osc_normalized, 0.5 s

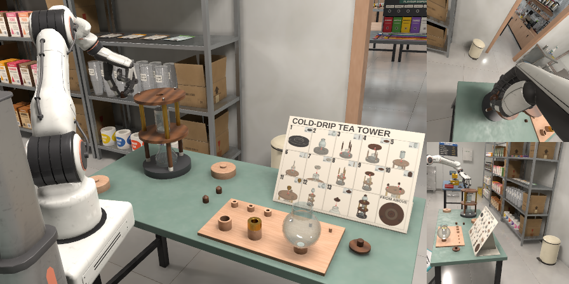R 758 180 314, -1 0 -100, 64 -77 0, 10, tips 22 50 177, 34 83 178, 8 79 177, -14 61 79, -31 59 72. Camera -640 -561 731, 89 24 -39, 23 -97 -5

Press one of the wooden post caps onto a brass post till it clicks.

[0.099, -0.621, 0.335, -0.002, -0.009, 0.141, 1.00, 0.000, 0.000, 0.000, 0.000, 0.000, 0.000, 0.000, 0.000, 0.000, 0.000, 0.000, 0.000, 0.000, 0.000, 0.000]
